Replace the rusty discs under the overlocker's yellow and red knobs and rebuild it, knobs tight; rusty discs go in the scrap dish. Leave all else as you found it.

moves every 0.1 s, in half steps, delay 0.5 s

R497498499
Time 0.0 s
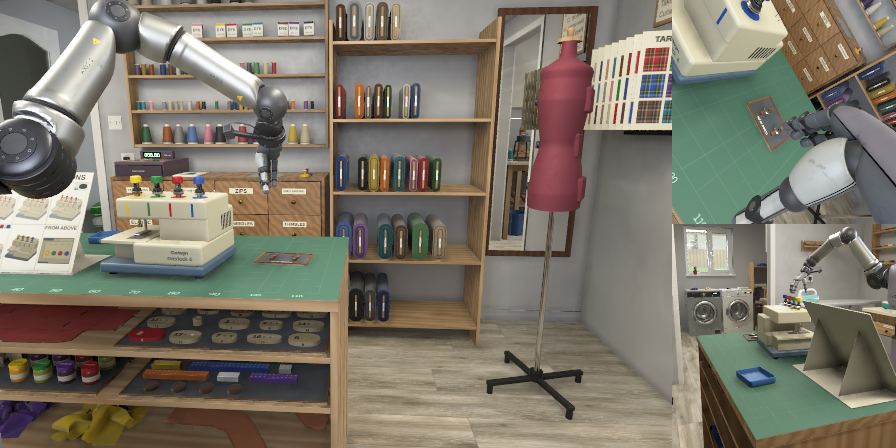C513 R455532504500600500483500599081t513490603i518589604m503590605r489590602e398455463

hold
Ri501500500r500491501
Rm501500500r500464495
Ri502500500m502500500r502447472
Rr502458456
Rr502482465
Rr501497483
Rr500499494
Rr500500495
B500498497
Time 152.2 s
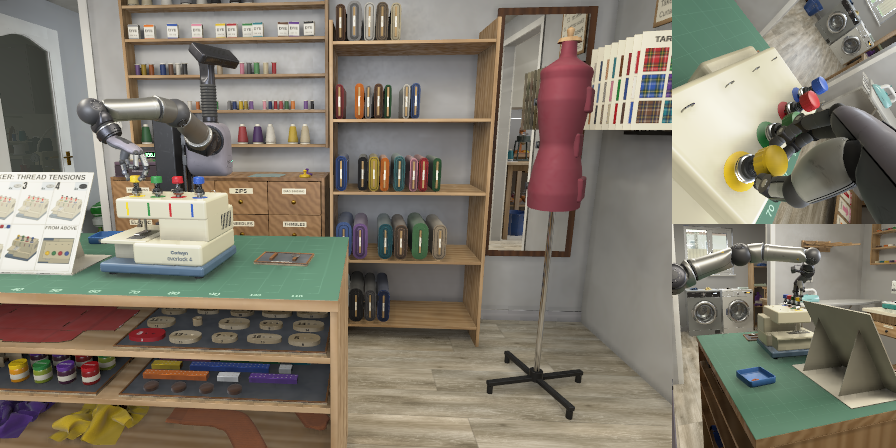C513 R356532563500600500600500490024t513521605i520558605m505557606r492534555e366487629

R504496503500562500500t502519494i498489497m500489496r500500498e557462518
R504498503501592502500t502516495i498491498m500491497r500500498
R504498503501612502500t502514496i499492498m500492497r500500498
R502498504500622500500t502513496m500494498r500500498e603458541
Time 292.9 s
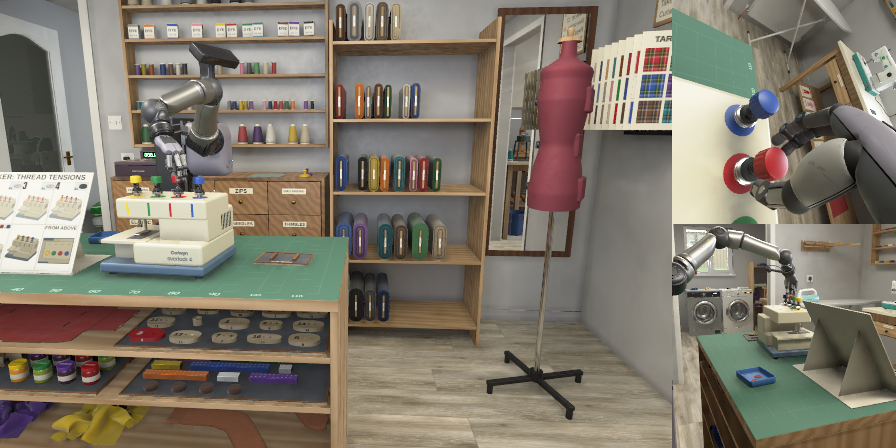C513 R387532558500600501571500429036t513515604i520564605m505564605r492534555e391469643

Rt500503500m500496500
Ri500499500
Ri499498499
Rt501514496i499491497m500493497r500500499
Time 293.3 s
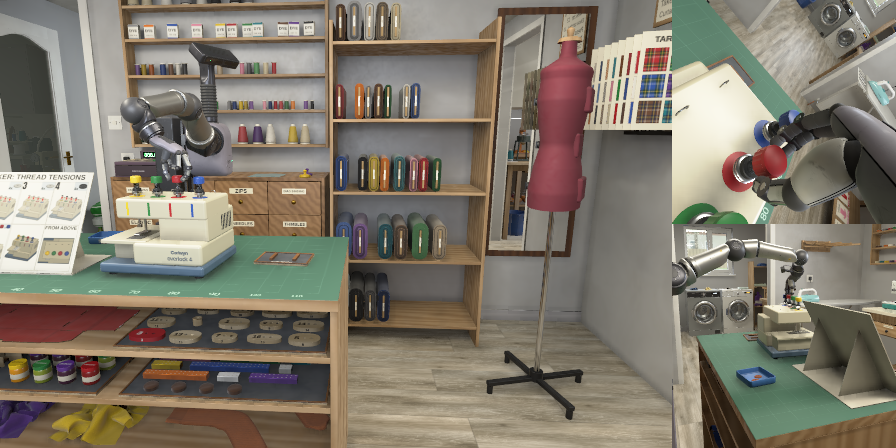C513 R387532558500600500600500490028t513519604i520559605m505560605r492534555e376482631

Rt503528490i498484495m500486494r500500497
Rt505535483i497480493m499482491
Rt505533484r500500498
R501496506t505531487i497482494m500484493r500500498
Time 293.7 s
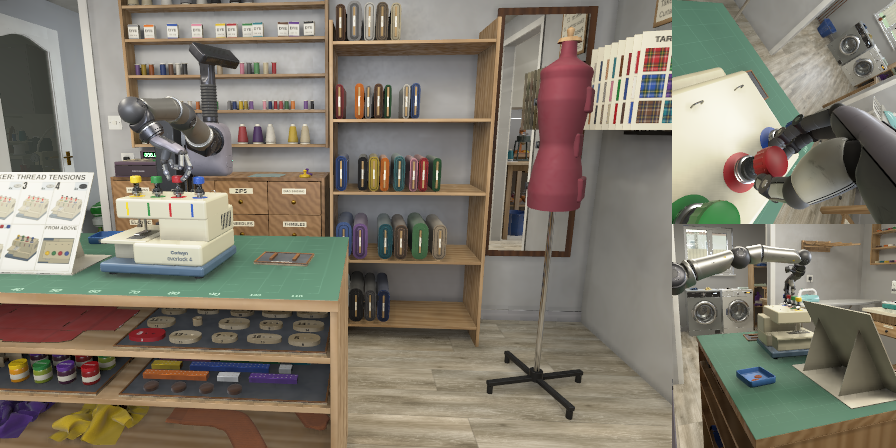C513 R387532558500600500600500503023t512521604i520557606m505556606r492534555e371489628

Rt504526490i498484495m501487495r500500498
Rt503521493i499487496m501489496r500500498
Rt502516495i499490497m500492497r500500498
Rt502511497i499492498m500494498r500500498
Rt501508498i499494498m500496498r500501498
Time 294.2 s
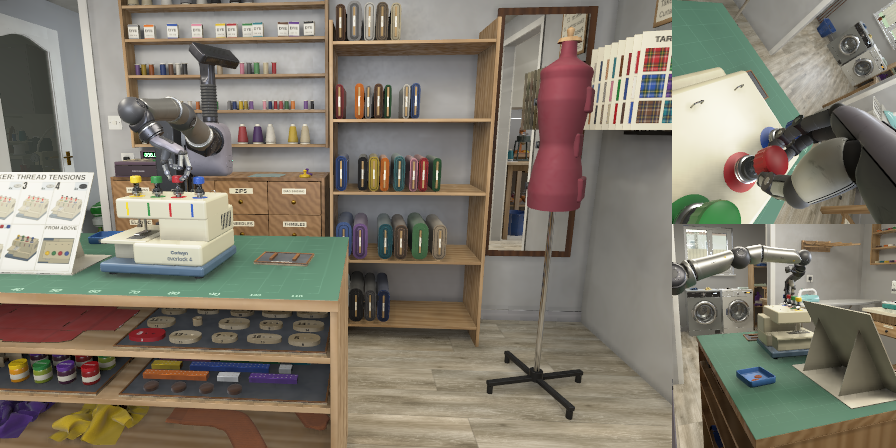C513 R387532558500600501600500503018t512524604i519555605m503554605r492534553e371490628

R501498506500504500500t501505499i500496499m500498499
R500498504500522500500t501504499r500501499
R500498504500548500500t501506499r500501501e546442528
R501498506500580500500t501510498i499494499m500495499r500501500
R501498506500606500500t502514496i498492498m500494497
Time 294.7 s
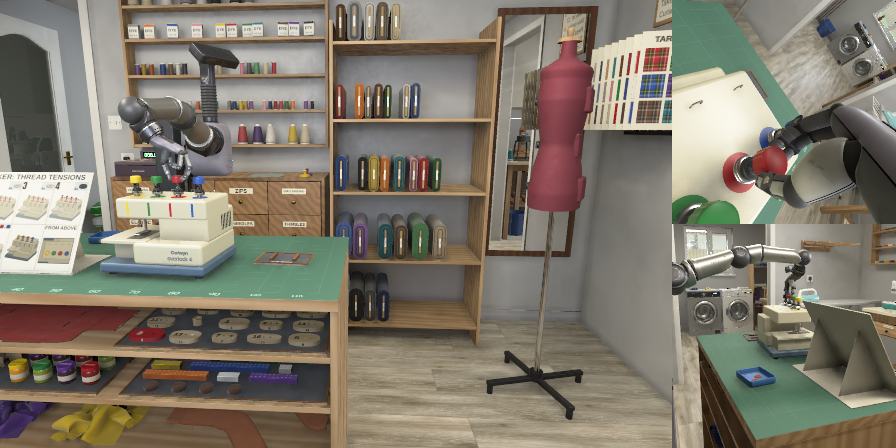C513 R387532558500600500600500502019t512522604i520555605m505554605r492534549e372489628

R501498506500620500500t503514496m500493497r500500499e594428568
R500498504501626502500t503512497i499494498m500495498
R500498504499628503500r500500499
R501498506499630503500e616506562
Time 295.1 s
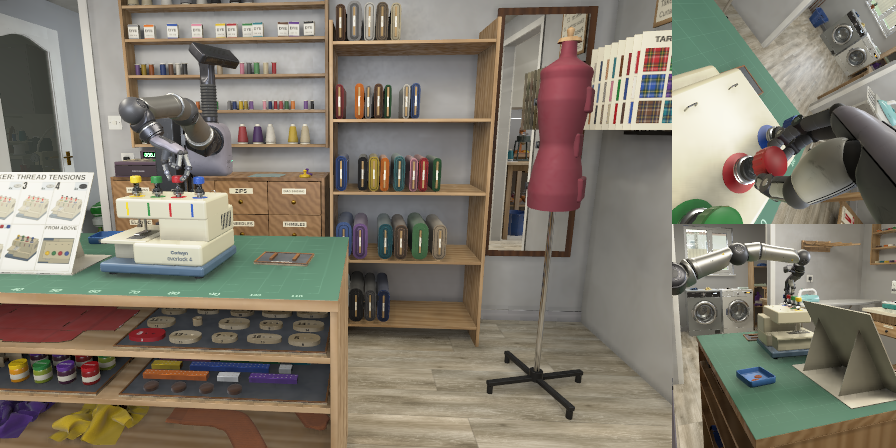C513 R387532558500600501600500492021t512521604i521555605m505555605r492535548e375484630

R501498506498630501500
R502498504498630501500t504512497i499492498m500493498e619572542
R502498504497630499500
R504498503498630501500m500493497e586622509
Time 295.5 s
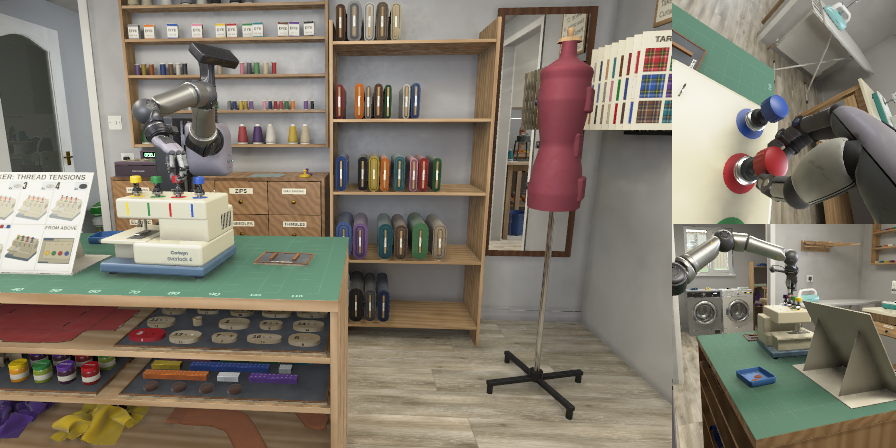C513 R387532558501600501575500433020t511522604i520555606m505554605r492536548e390471641

R504498503500628500500i498492498
R504500503500630500500t502510497e520618469
R504498503498630501500m500494498
R503498501499628503500t503511497
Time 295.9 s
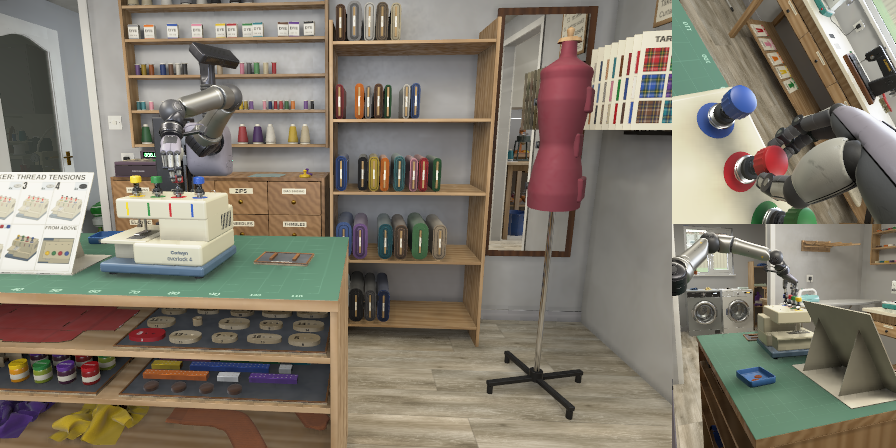C513 R387532559500600501509501400020t512523604i521556606m505555605r492536547e409475650

R501498502499612503500t503513497i499491498m500493498
R501498502499590503500t503511497i499493498m500494498
R501500502499558503500t501504499i500498499m500498499
Rt500499500i500501500m500501500
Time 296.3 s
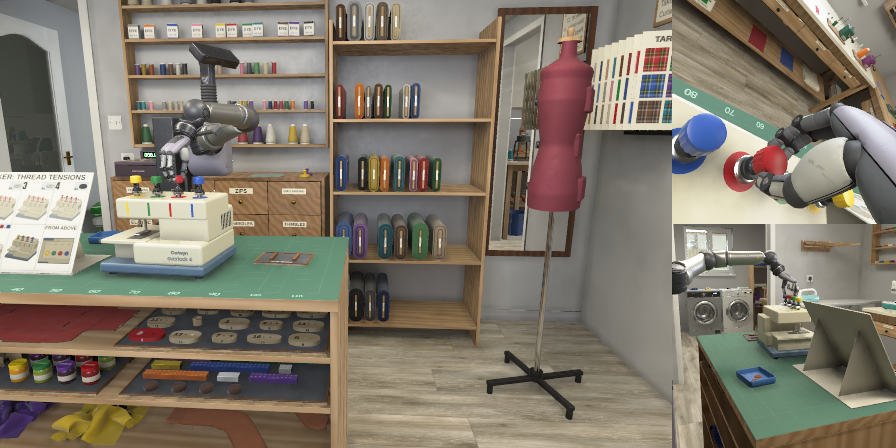C513 R387532559501600501439501421020t512522604i520555606m505555605r492536547e420494650

Rt500498500i500503500m500502500
Rt501497500i499504500m500503500
Rt501496500i500505500m500504500
Rt501495500i500506500m500508500r500499504
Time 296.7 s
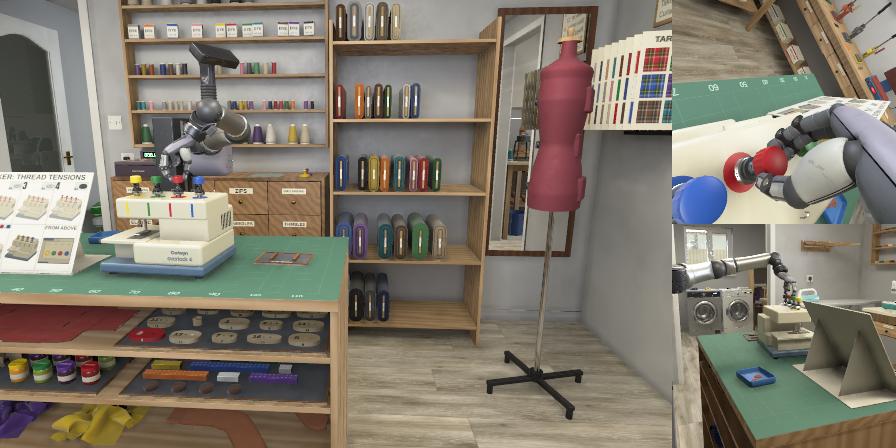C513 R387532559500600500403500475020t512522604i521555606m506555605r492536547e412501641

Ri500504500m500506500
Rm500503500r500499505
Rr500499504
R499498503500498500500r500499504
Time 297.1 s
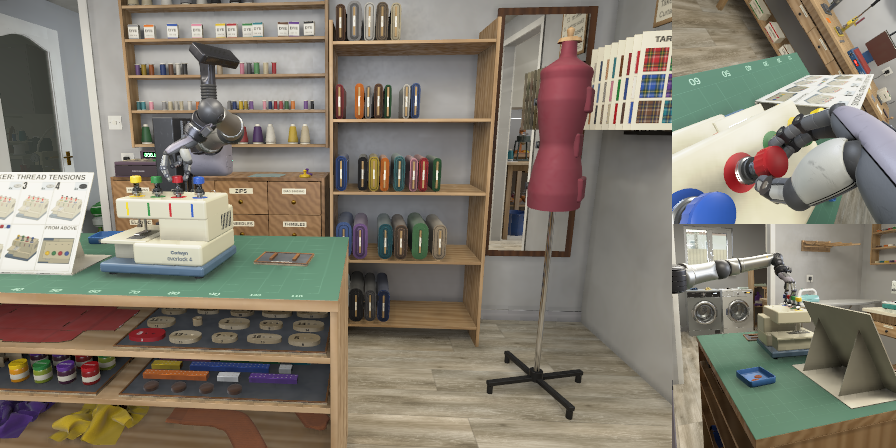C513 R387532559499600500401499487025t511520604i520558606m505557606r492536547e408501638

R499498503500488500500
R500498504500470500500e531506520
R502498504500436500500
R500498504500402500500
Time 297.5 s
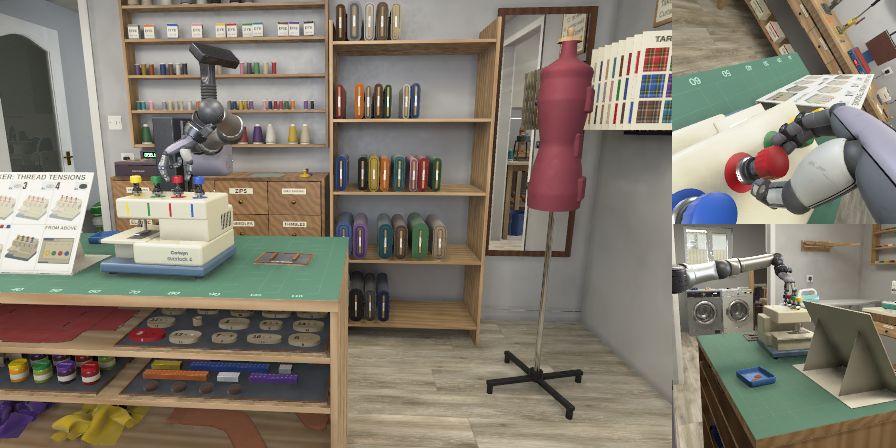C513 R387532558500600500401500487036t512515604i520563606m506564606r492535551e408501638

R500498504500380500500e557460565
R497496506498370501500
R496496505498368501500e499406537
R495496503496368502500
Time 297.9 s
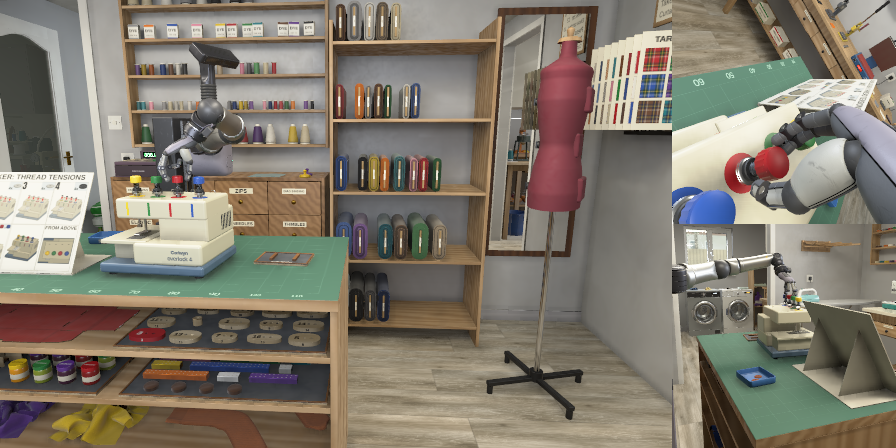C513 R387532558500600500402500481036t512515604i520564606m506564606r492534555e410501639

R495498503497368504500
R496498502496368502500e399392478
R496498502498368501500
R498498501498366501500
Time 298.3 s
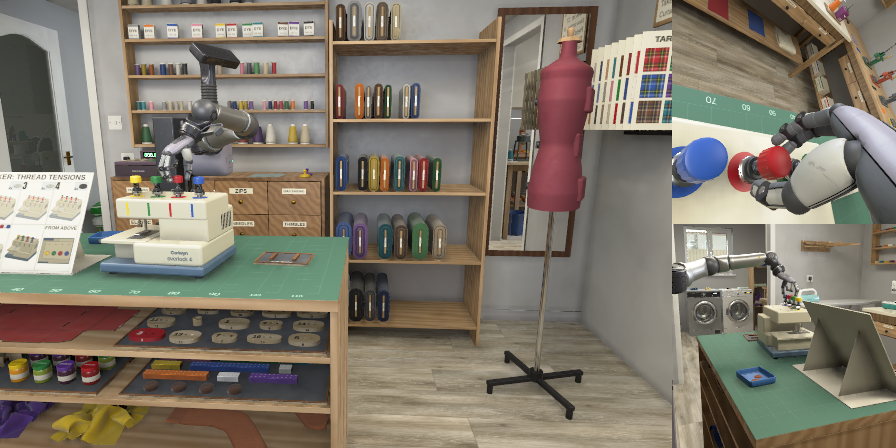C513 R388532559501600501431502427036t512515604i520564606m506564606r492534555e420496649

R500498500497366499500e381486440
R501498502497366499500
R499498503497366499500
R499498503497370499500t500504501i500495500m500495500
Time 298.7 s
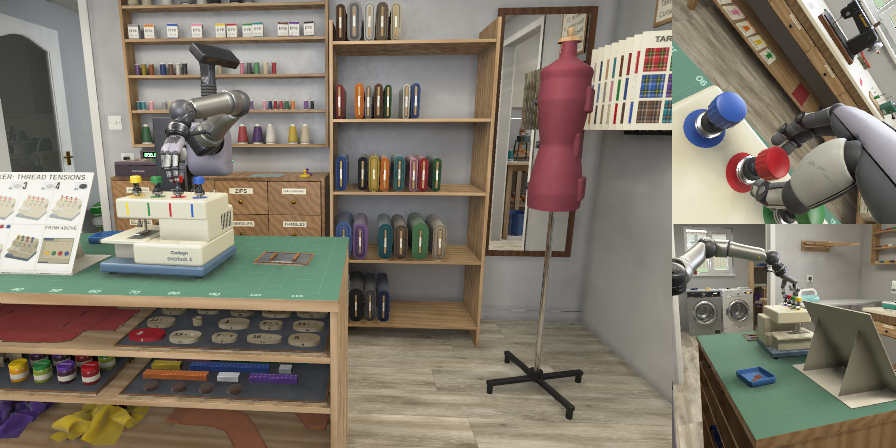C513 R387532559501600501501501400036t512515604i520564606m506564606r492534555e410476650

R497500504500386500500i500494500m500494500
R497500504500410500500t500504500i500494500m500494500
R500500504500444500500t500505500i500495500m500495500
R501498506t500505500
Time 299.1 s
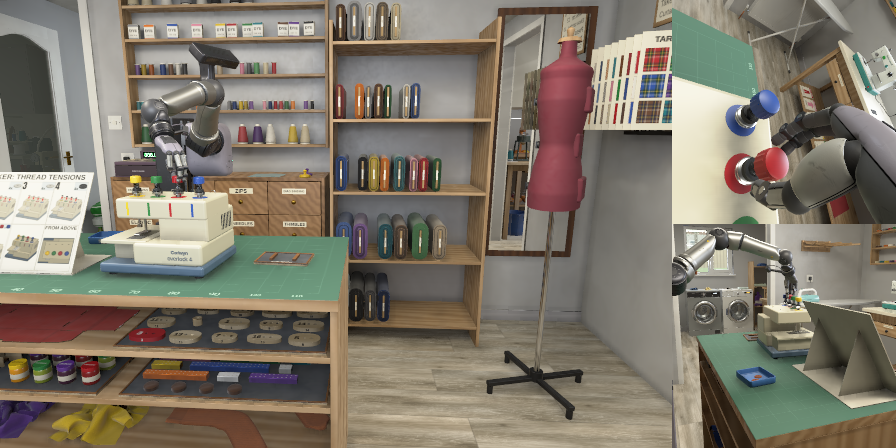C513 R387532558500600501571501429036t512515604i520564606m506564606r492534555e390471641

R501496506500490500500t500501500m500499500
Rt501511497i499493498m500494497r500500499
R500498504t502522492i498489496m499489495r500500497
Rt502523492i498488496m499488495
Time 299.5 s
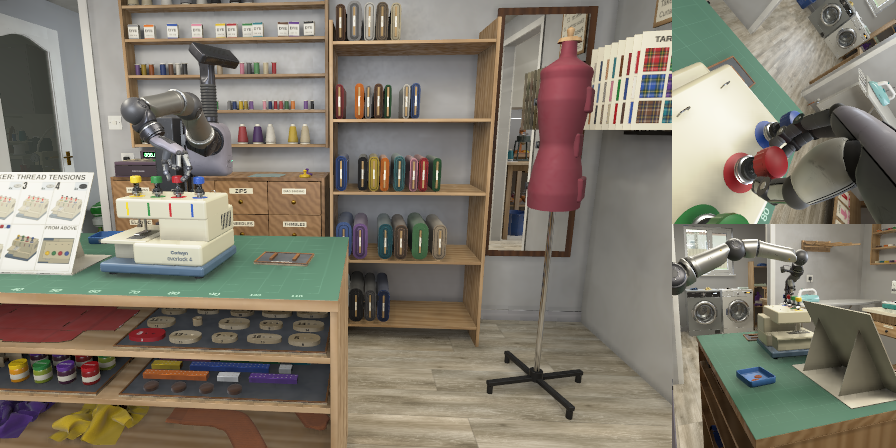C513 R387532558500600501600500490027t512518605i520558606m506558606r492534555e375483630

Ri498488496m499488495r500500498
R502496504498512501500t502520493r500500498
R501496502500534500500t502519494i498489497m500488496r500500498
R502496504500566500500t501518494m500489496r500500498e557422540
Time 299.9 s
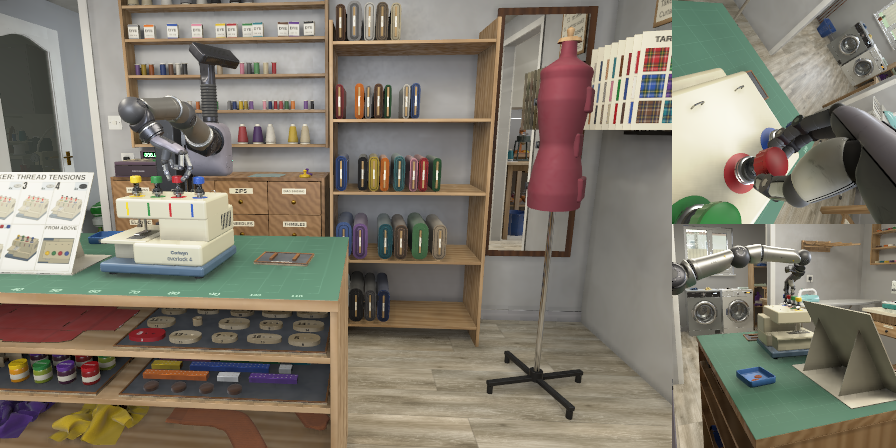C513 R387532558500600501600500503022t512521605i520556606m506556606r492534555e371489628

R502496504500594500500t501516495i499491498m500490497r500500498
R502498504498616501500t500513496i499492498m500493497r500500498
R500498504498624501500t500511497i499494498m500494498r500501498e597438569
R500498504498628501500t500508498i499496499m500496498
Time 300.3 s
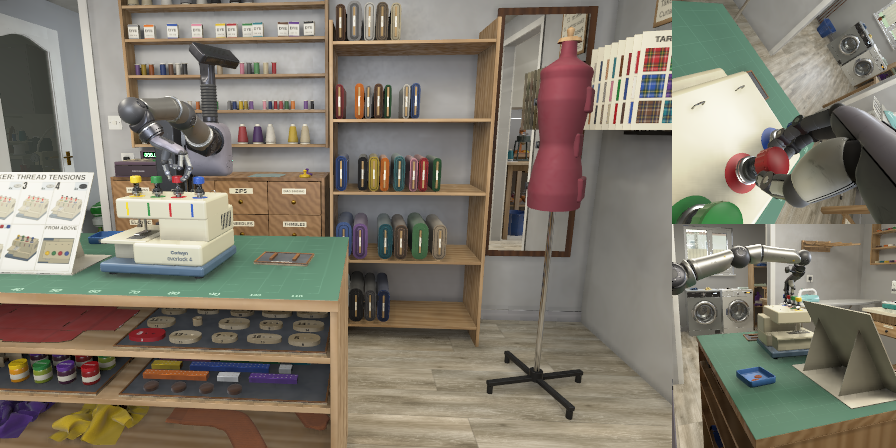C513 R387532558500600501600500501019t513523604i520555605m505555605r492534552e372488628

R499498503501628502500t501506499i499498499m500496499
R497498504501628502500m500496499r500501500e616522554
R497498504500628500500t502508498i499496499m500495498
R499498503498628501500t502510498i499495499m500494498r500501499
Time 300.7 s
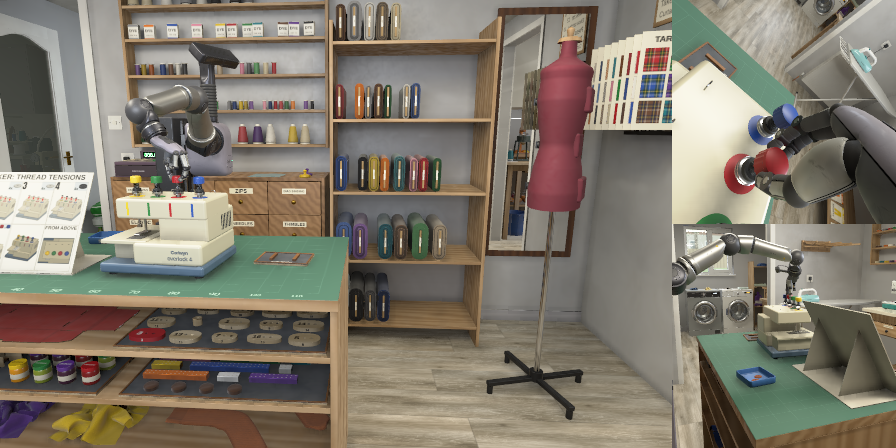C513 R387532558500600501590500456020t513522604i520554605m505555605r492534549e382474636

R499498503498628501500t501511497i499493498m500493497e601612520
R499498503498630501500t501513497i499492498m500491497
R499498503500630500500
R500498504500630500500i499493498e505606461
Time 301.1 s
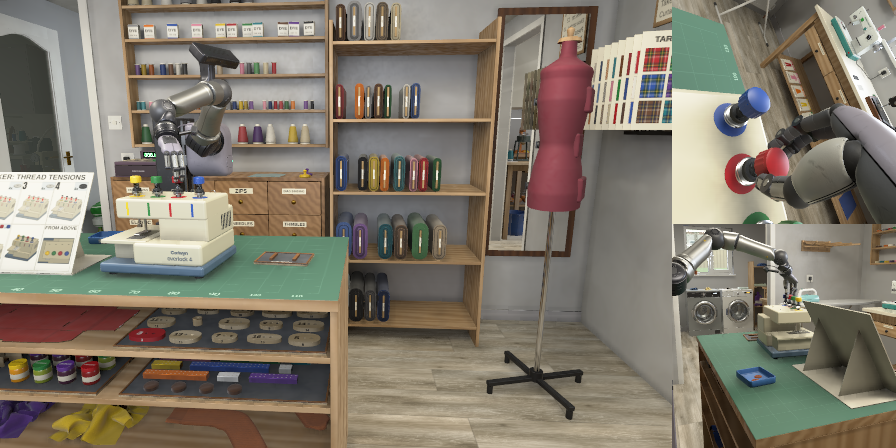C513 R387532558500600501536501407021t512522604i520555605m505556606r492535548e401470647

R500498504498630501500t502511497m499493497
R498498505499622503500t502510498i499495499m499493498
R498498505498604501500t502508498m500494498
R498498505498574501500t501504499i499497499m500497499
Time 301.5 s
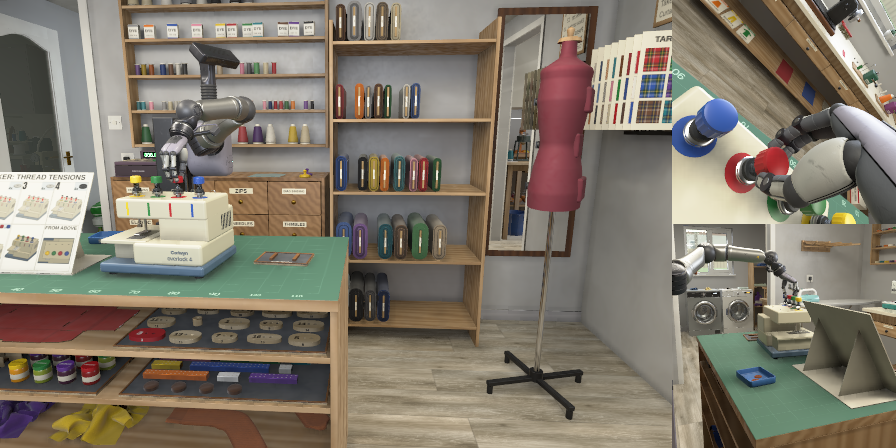C513 R387532558500600501464501407020t512523604i520555605m506556605r492536547e418486652

R498500505498542501500t499500500i500499500m501500500
Rt499499500i500501500m500501500
Rt500498500i500503500m500503500
Rt500497500i500504500m500504500
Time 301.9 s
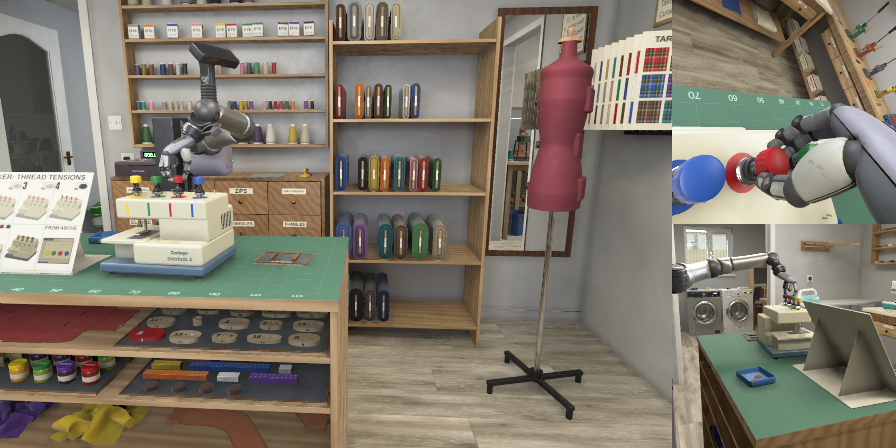C513 R387532558500600501410501456020t512523604i520555605m505556606r492536547e416501644

Rt500493500i500508500m500506500r500499502
Rt500495500r500499504
Rt501497500i499504500r500498505
Ri499500500r500499505
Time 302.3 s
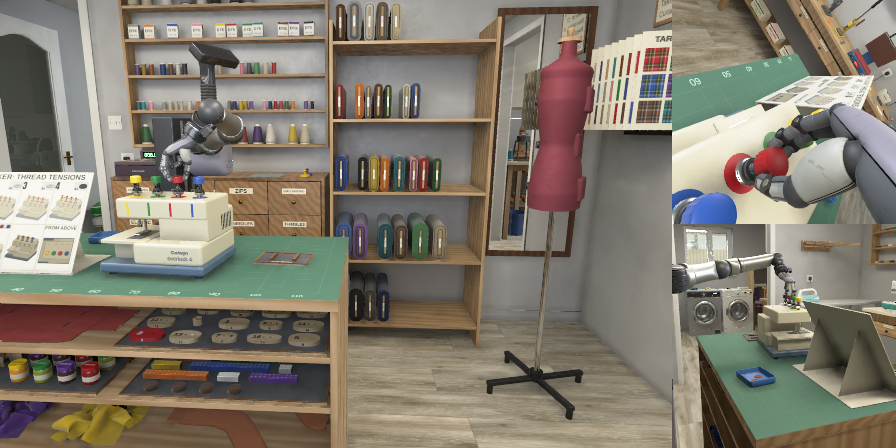C513 R387532558499600500401499487023t512521605i521556606m506557606r492536547e409501638

Rr500499504
R499498503500492500500r500500503
R499498503500480500500
R501498502500454500500e541504531
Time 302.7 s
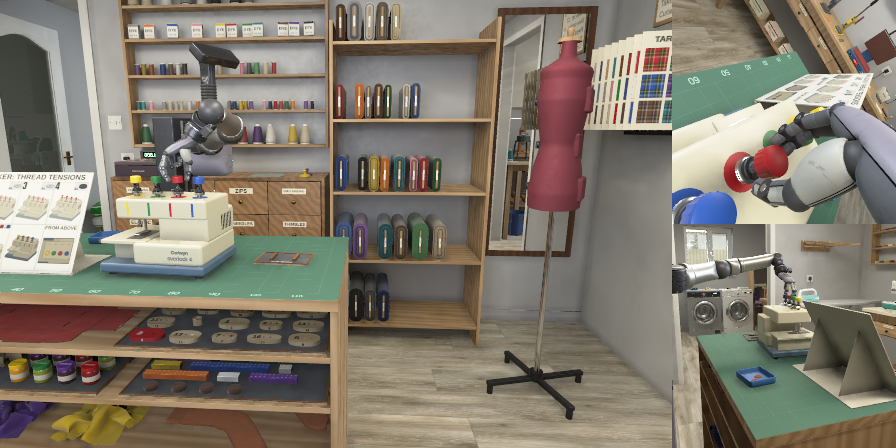C513 R387532559499600500401499488035t512516605i521563606m506563606r492535549e408501638

R501498502499418498500
R500496504500390500500e563474564
R498496505498374501500
R497496506499370503500e516416548
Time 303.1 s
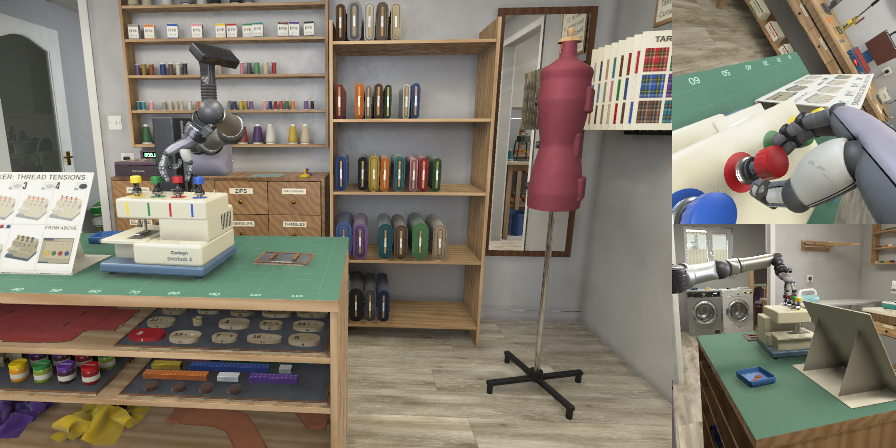C513 R387532559500600500401500487036t512515605i520563606m506564606r492534555e409501638

R496498505498368501500
R495498503496368502500e440376506
R495498503496368502500
R496498502496368502500
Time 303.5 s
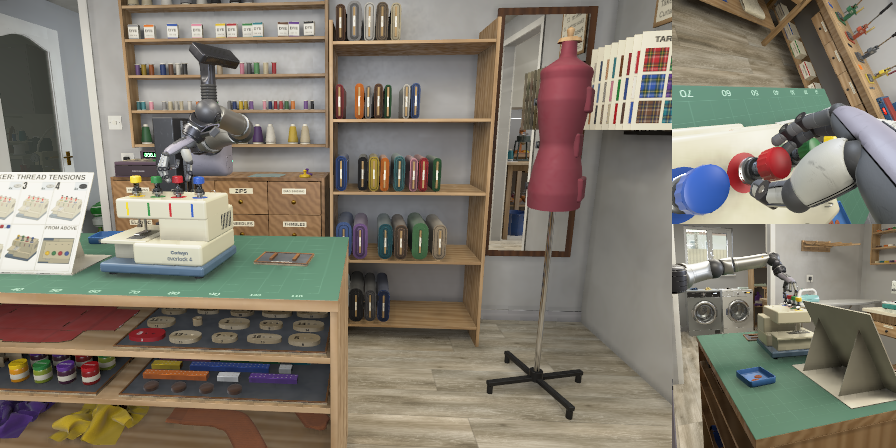C513 R388532558501600500414501449036t513515605i520563606m506564606r492534555e417500645

R498498501498366501500e375436455
R500498500498366501500
R500498500498366501500
R501498502497366499500
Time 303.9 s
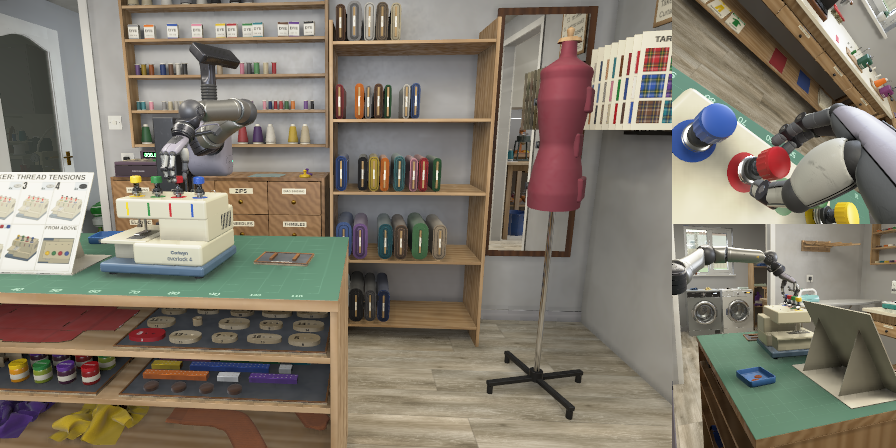C513 R388532559501600501473502404036t513515605i520563606m506564606r492534555e416483651

R499498503497366499500e398564425
R497498504499376498500t500505500i500494500m500494500
R498500505500396500500
R498500505500426500500t500505500i500493499m500494499
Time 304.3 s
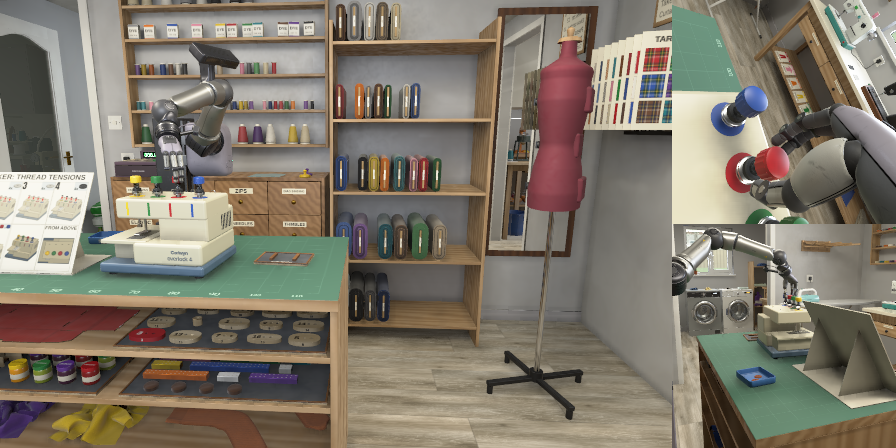C513 R387532559500600501547501412036t513515605i520563606m506564606r492534555e397469646

Rt500505500m500495499
R501498506500484500500t500504500i500498500
Rt500504499i500497499
Rt502518494i499489497m499491496r500500498
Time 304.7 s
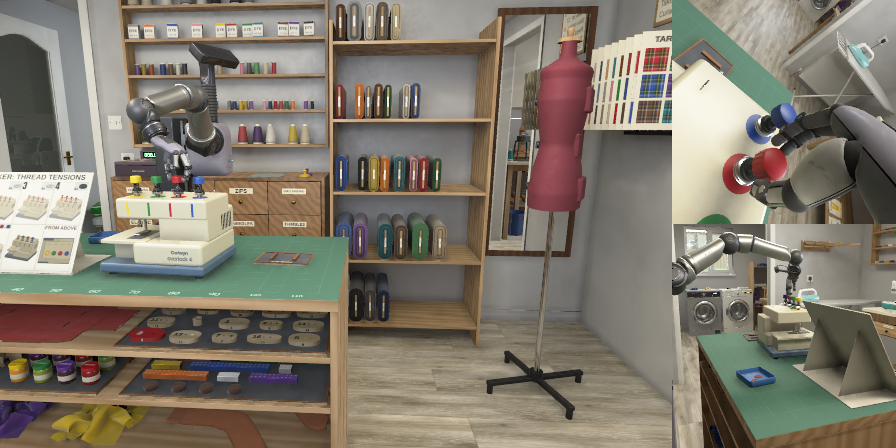C513 R387532558500600500595500470034t513516605i520562606m506562606r492534555e379477634

Rt504531487i498483494m499485493
R500496504500504500500t504529488i498485495r500500497
R502496504500522500500t502520493i498490497m500489496
R502496504500548500500t502517494i498491497m500490496r500500498e548444527
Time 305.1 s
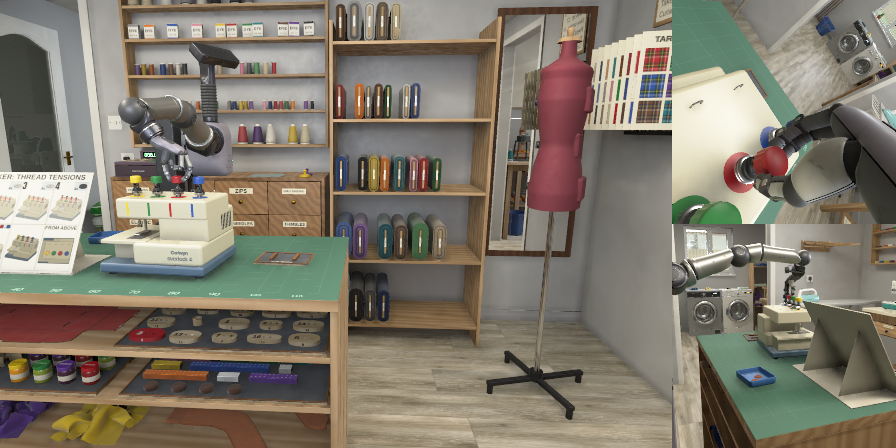C513 R387532558500600500600500502023t513521605i520557606m506557605r492534555e372488628

R502496504498580501500t502515495i498492498m499491497r500500498
R502496504498606501500t502514496i498493498m499492497r500500498e590420561
R500496504498620501500t501513496i499494498m500494497r500500498
R500496504500626500500t501514496i499493498m500493498r500500498
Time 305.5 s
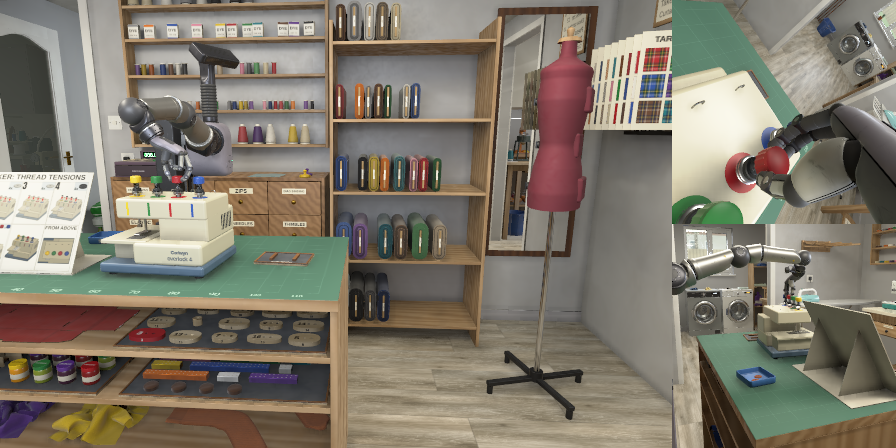C513 R387532558500600501600500502019t513524604i521555605m505556605r492534553e372488628

R500496504500628500500t501516495i499492498m500493497r500501498
R500496504500630500500t502519493i498491497m500491496
R500496504499628503500i498490497m500490496
R500496504499628503500t503519494r500501499e619568542
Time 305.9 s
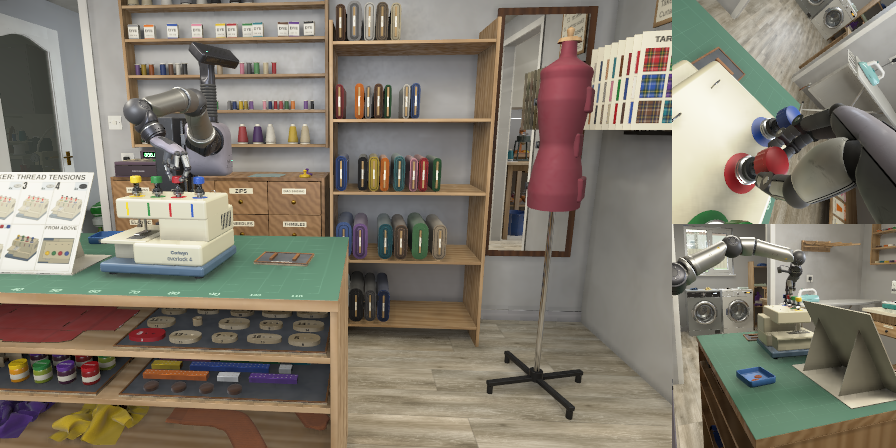C513 R387532558500600501593500464020t513523604i520555605m505555605r492534550e382476635

R500496504498628501500t503521492i498489496m499488495
R500496504498628501500e590624507
R499498503500628500500t503520493
R499496503500630500500t503519494i498489497m500489496
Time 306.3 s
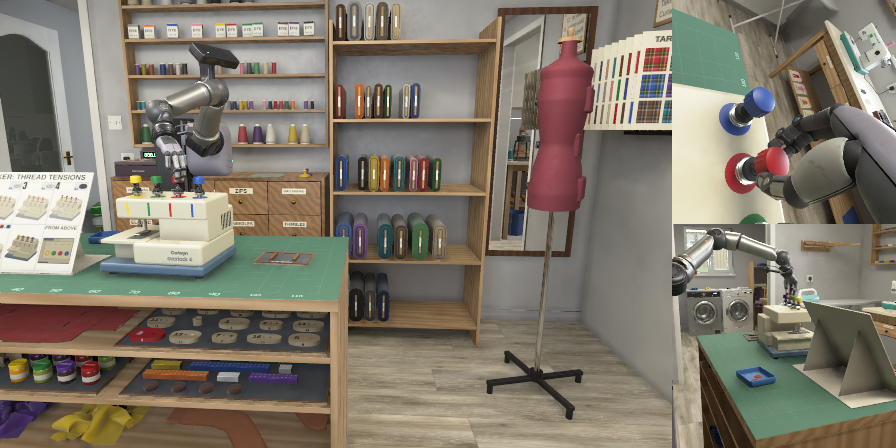C513 R387532558501600501544500410020t512523604i520555605m505556605r492535548e398470646

R499496503500630500500
R499496503499628503500t503520493i498488497e454566434
R499496503499612503500
R498498505499590503500t502515496i499491498m501491497
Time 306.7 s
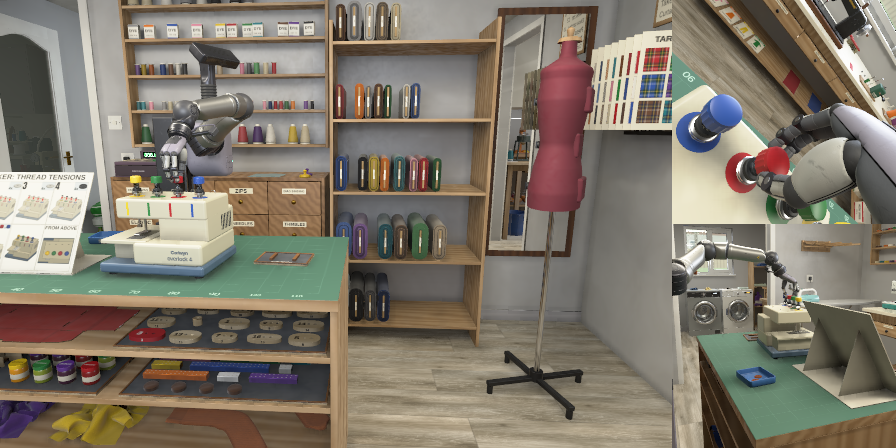C513 R387532559500600501472501404019t512524604i520555605m504556605r492536547e417483652

R498498505500558500500t501505499i500497499m500497499
Rt500499500i500501500m500501500
Rt500498500i499503500m499502500
Rt500497500i499503500m500503500
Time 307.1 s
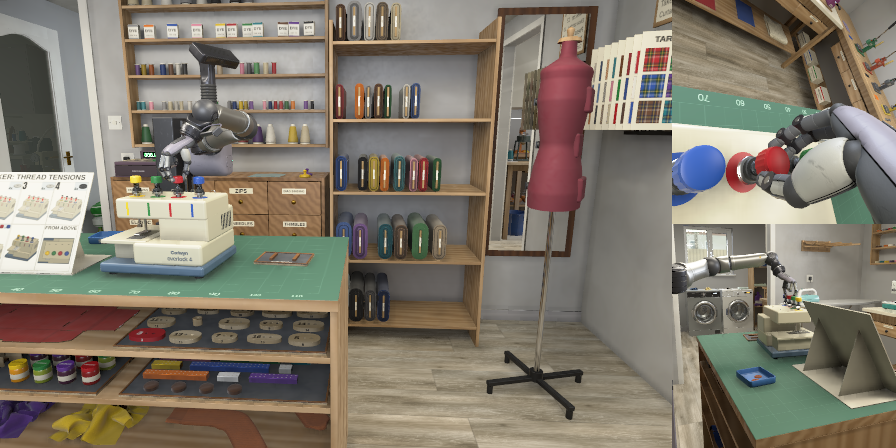C513 R387532558501600501415501448019t512524604i520555605m504556605r492536547e418499646

Rt500496500i500504500m500504500
Rt501494500i500506500m500505500r500499504
Ri500504500m501503500r500498505
Rm501502500r500498505
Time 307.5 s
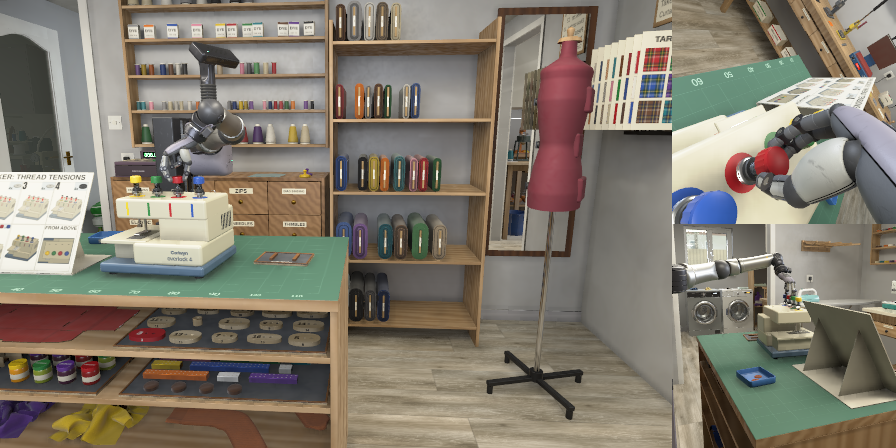C513 R387532558500600500401500486022t512522604i521556605m504557605r492536547e409501638

Rr500499504
R499498503500498500500r500500503
R499498503500488500500
R499498503500470500500r500500501
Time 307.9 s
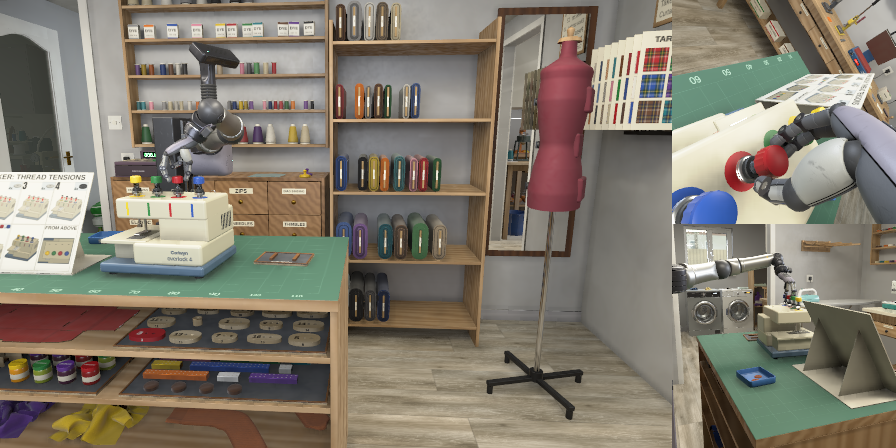C513 R387532559500600500401500487031t512518604i520562606m504562605r492535548e408501638

R502498504500436500500e554500544
R500498504500402500500
R500498504498380501500
R498496505498370501500e532428558
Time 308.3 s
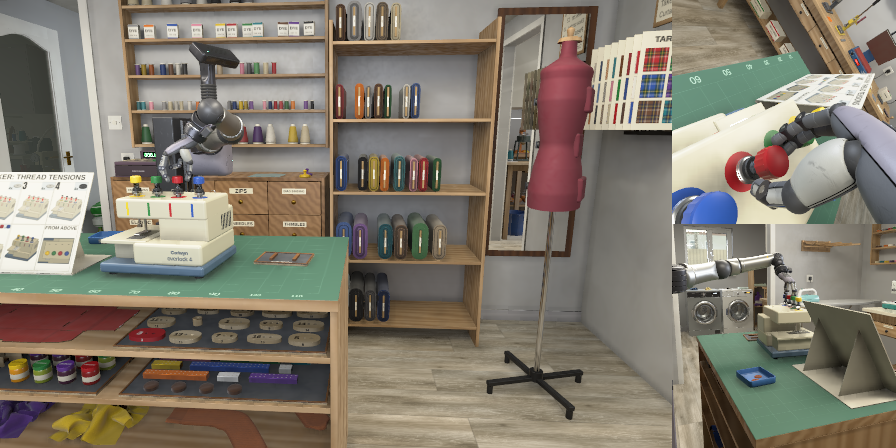C513 R387532559500600500401500487036t513515604i520564606m505564605r492533554e408501638

R496496505496368502500
R495496503496368502500e459382517
R495498503496368502500
R495498503496368502500e396392478
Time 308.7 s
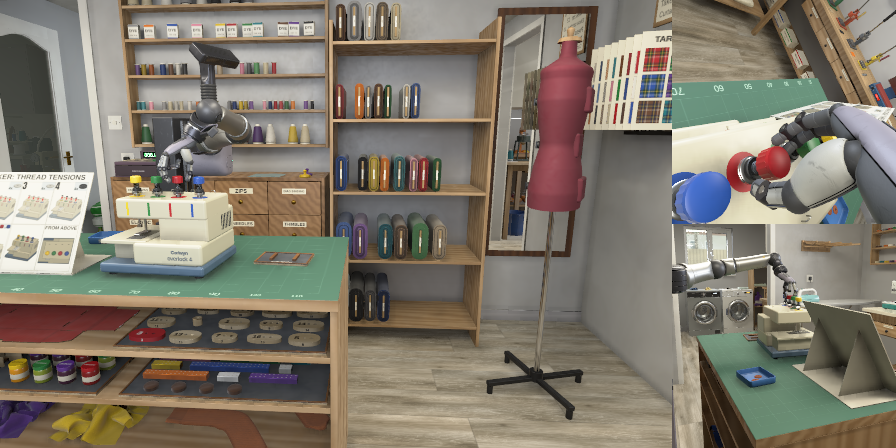C513 R388532558501600501410501457036t513515604i520564606m505564605r492533555e416501644

R496498502496368502500
R498498501498366501500
R501498502498366501500
R501498502497366499500e386518433
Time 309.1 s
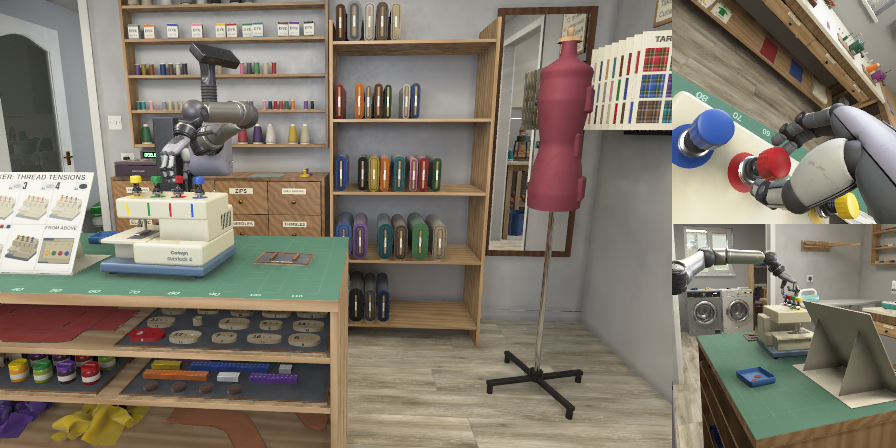C513 R388532559501600501464501407036t513515604i520564606m505564605r492533555e418485651

R499498503497366499500
R499498503497370499500t500504501i500495500m500496500
R499500503500386500500i500494500m500495500
R497500504500410500500t500505500i500494500m500495500
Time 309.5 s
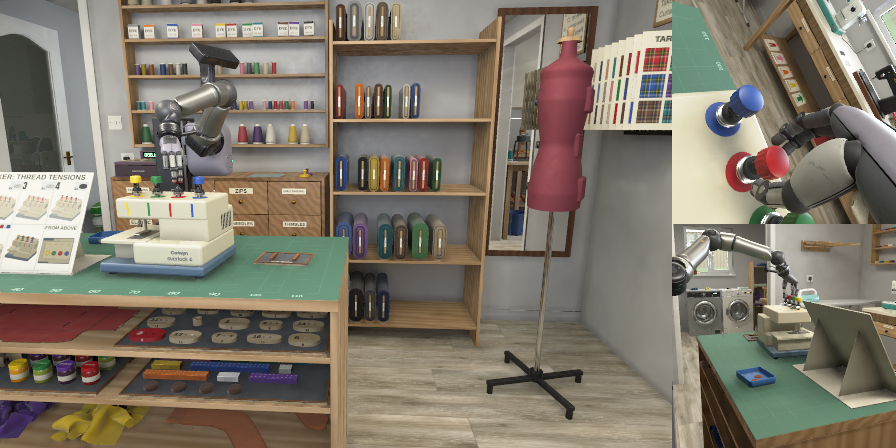C513 R387532559500600501539501408036t513515604i520564606m505564605r492533555e399470647

R498500505500444500500t500506500i500495500m500495500
R501498506500472500500t500504499i500497499m500498499
Rt501516495i499492497m500493497r500501499
Rt503527489i498486495m500488495r500500497
